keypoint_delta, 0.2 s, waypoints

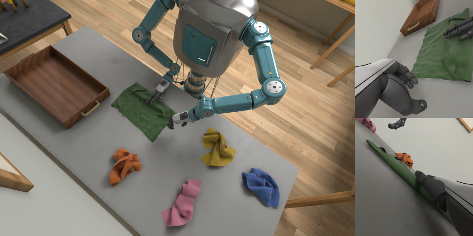R -6 1024 675, -27 89 -38, -53 -47 -71, 30, tips 56 104 75, 27 143 97, 5 153 102. L 111 904 448, 1 100 1, 99 -1 14, 40, tips 15 -20 124, 21 -74 125, 4 -75 126. Base. Camera 1792, 10 87 48, 99 -12 0

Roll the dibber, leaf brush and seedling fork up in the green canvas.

R497500496498498497503502504t501500500i500500500m500500500 L500500500504500501496500499t500500500i500500500m500500500 B500500500
